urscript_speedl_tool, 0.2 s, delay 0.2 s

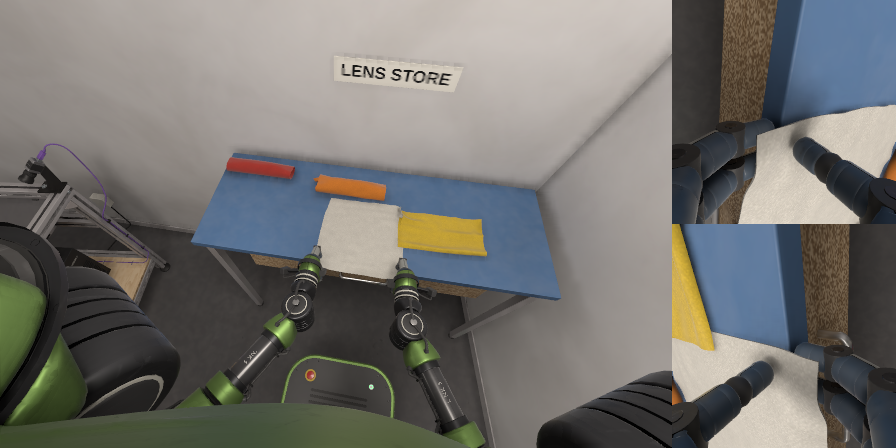R 188 819 319, 6 79 62, -15 62 -77, 14, tips 0 -16 145, 12 16 146, -12 15 147. L -53 819 358, 14 79 60, 5 -61 79, 13, tips 0 15 145, 12 -15 146, -12 -15 146. Base. Camera 1670, 0 86 52, 100 0 0

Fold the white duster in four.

speedl(in_tool([0.000, 0.000, 0.000, 0.00, 0.00, 0.00]), a=5) # right
rq_move(233) # right
set_thumb([0.000, 0.000, 0.000]) # right
set_index([0.000, 0.000, 0.000]) # right
set_middle([0.000, 0.000, 0.000]) # right
speedl(in_tool([0.000, 0.000, 0.000, 0.00, 0.00, 0.00]), a=5) # left
rq_move(235) # left
set_thumb([0.000, 0.003, 0.004]) # left
set_index([0.000, 0.004, 0.002]) # left
set_middle([0.000, 0.002, 0.002]) # left
set_base([0.000, 0.000, 0.00])
